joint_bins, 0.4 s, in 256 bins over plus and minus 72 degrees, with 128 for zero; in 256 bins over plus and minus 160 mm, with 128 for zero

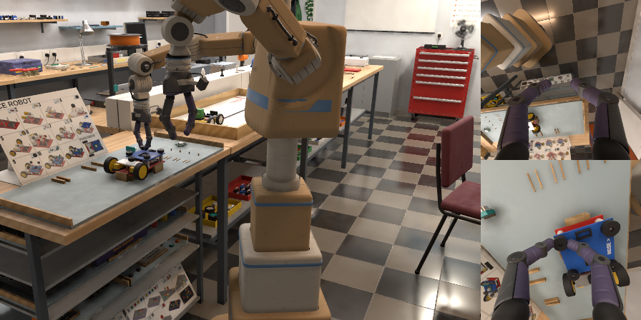R joints 87 23 -107 57 -72 8 -2, 486 -291 86, 0 1 -100, -61 79 0, 18, tips 0 -18 146, 0 16 146. L joints 141 46 -123 128 -74 30 37, 308 309 301, 0 -1 -100, 63 78 -1, 31, tips 0 24 146, 0 -23 147. Torso joints 608. Base. Camera 240 1385 588, -7 -95 -32, -100 7 2

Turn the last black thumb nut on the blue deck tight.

131 129 125 132 130 130 212 7 128 128 128 128 128 128 129 128 128 128 127 130 128 62 128 128 128 128 128 128 124 128 128 128
